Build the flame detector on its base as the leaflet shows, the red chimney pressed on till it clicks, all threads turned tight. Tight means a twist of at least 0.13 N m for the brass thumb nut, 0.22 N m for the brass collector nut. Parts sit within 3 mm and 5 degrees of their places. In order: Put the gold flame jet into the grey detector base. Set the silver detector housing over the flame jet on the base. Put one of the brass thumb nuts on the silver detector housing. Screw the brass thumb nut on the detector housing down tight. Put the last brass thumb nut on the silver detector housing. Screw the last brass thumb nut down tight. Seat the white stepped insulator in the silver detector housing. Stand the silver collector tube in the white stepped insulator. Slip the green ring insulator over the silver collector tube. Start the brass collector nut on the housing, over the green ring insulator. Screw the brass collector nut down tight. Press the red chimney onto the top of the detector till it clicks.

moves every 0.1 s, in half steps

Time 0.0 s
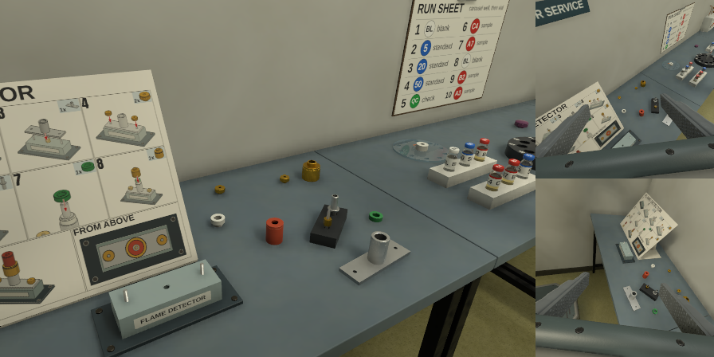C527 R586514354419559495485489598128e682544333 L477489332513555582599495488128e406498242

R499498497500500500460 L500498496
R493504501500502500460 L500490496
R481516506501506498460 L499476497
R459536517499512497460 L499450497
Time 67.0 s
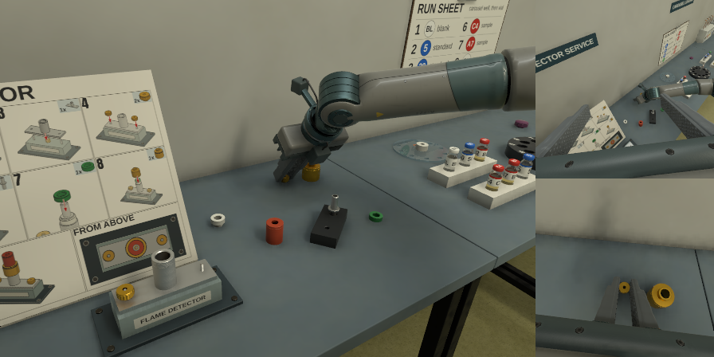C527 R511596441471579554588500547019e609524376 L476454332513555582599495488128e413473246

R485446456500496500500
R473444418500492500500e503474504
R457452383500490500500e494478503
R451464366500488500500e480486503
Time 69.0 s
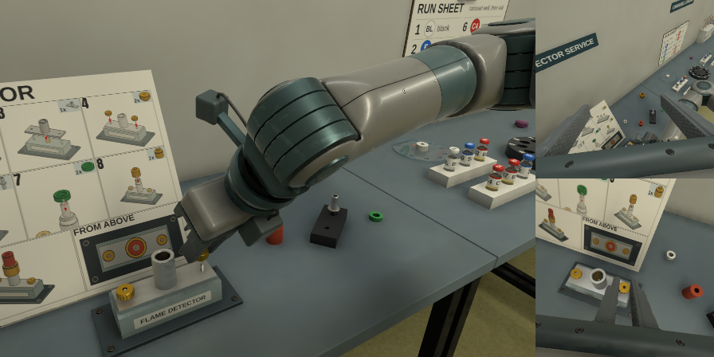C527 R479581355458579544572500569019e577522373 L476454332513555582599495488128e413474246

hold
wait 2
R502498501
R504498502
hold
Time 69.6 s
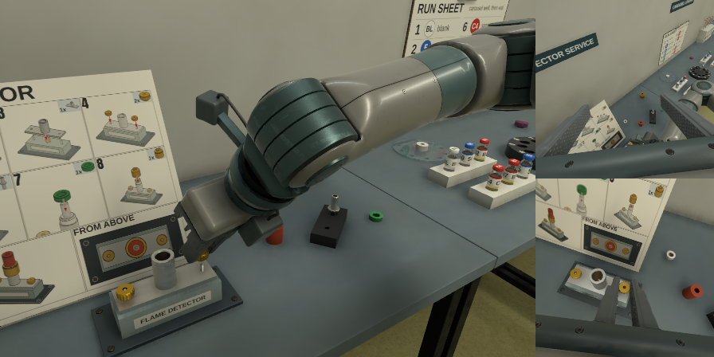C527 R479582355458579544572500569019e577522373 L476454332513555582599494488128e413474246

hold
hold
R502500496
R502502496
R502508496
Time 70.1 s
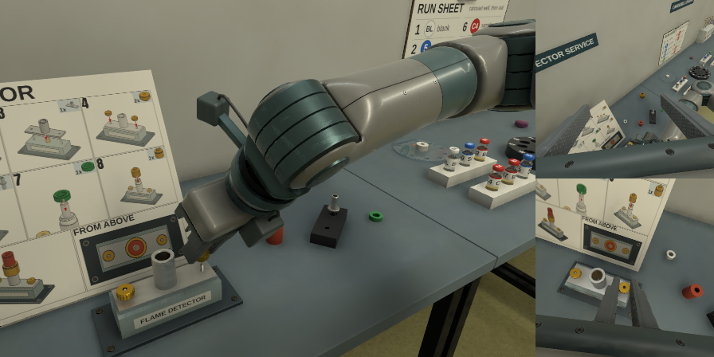C527 R479582355458579544572500569019e577522373 L476454332513555582599494488128e413474246

R501514498
R503514499
R503512499
R503508499
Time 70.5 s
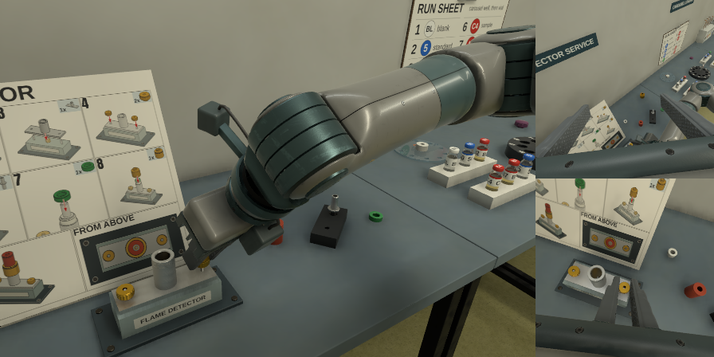C527 R479584355458579544572500569019e577524373 L476454332513555582599494488128e413474246

R501508498
R501506498
hold
hold
R503500499500500500510
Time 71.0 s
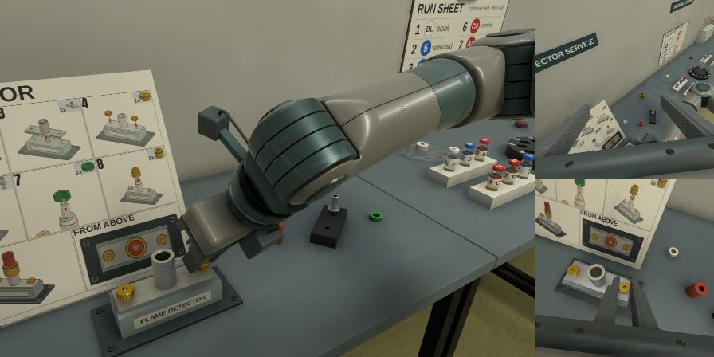C527 R479585355458579544572500569019e577525373 L476454332513555582599495488128e413474246

hold
hold
hold
R501498498498500499500
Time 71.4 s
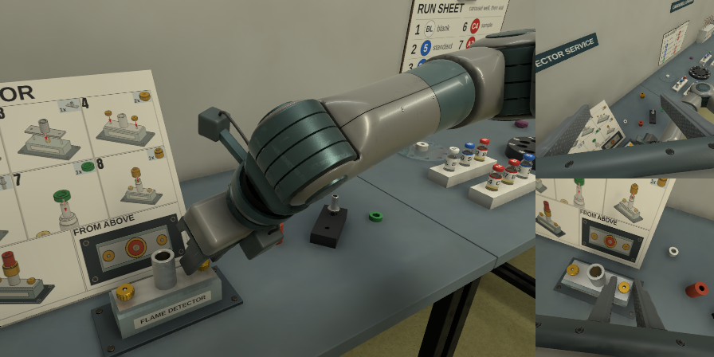C527 R480586355458579544572500569029e577525373 L476454332513555582599494488128e413474246

R501498498494500495500e496488500
R500498500487500486500e490476502
R499500502476500476500
R499502502465500468500
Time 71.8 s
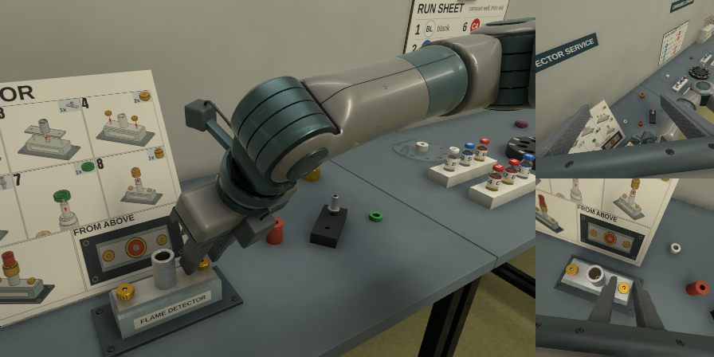C527 R479586355465586537572499569029e576522373 L476454332513555582599495488128e413474246

R501500498459500463500
R505500496456500459500
R507500490455496456500
R511500488457488457500
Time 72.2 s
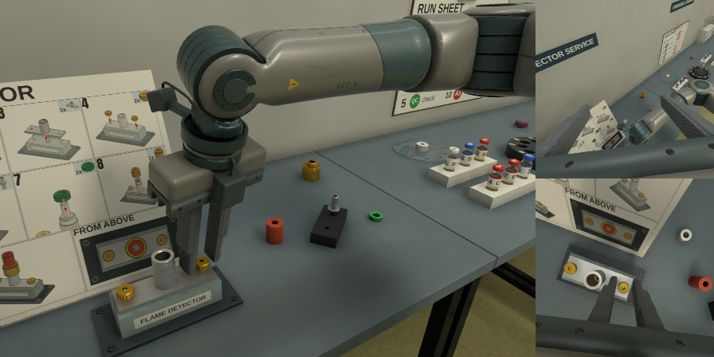C527 R480587355488599513572499570029e570517372 L476454332513555582599495488128e413474246

R509500487468452465500
R507500490483414477500
R505498494494380490500
R505498498499366497500
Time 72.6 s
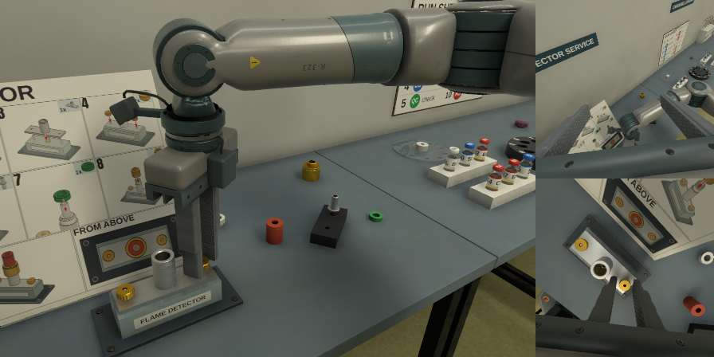C527 R481587353500600500529500596029e564516370 L476454332513555582599494488128e413474246

R503498499500362500500
R503500499500360500500
R500500500500360500500
R503500499500360500500
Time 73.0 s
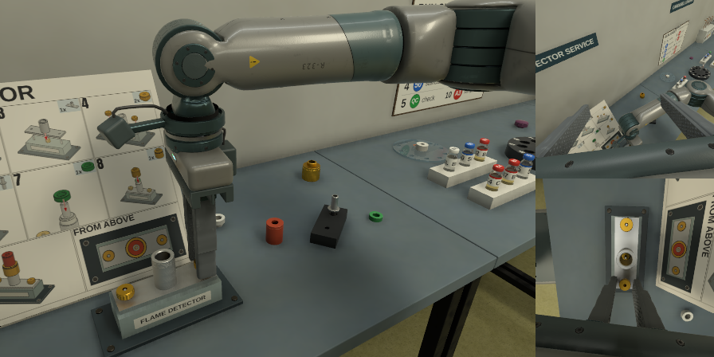C527 R481587354500600499449501586029e564515370 L476454332513555582599494488128e413474246

R503498499500360500500
R503498499500360500500
R501498498500358500500
R501498498500360500500e498492499
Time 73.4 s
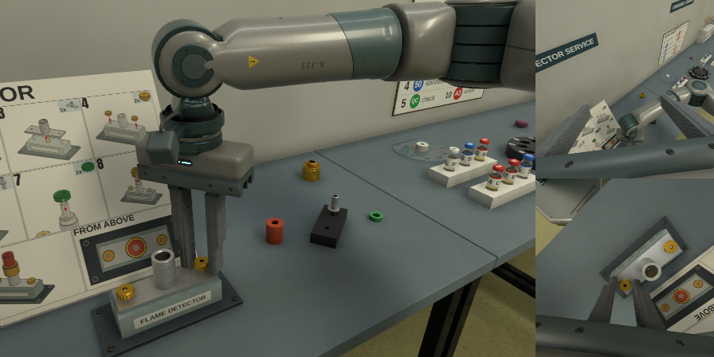C527 R481587354501600500402501520029e564514370 L476454332513555582599494488128e413474246

R501498498499360502500
R503498499499360502500
R503498499500360500500
R503498499500360500500
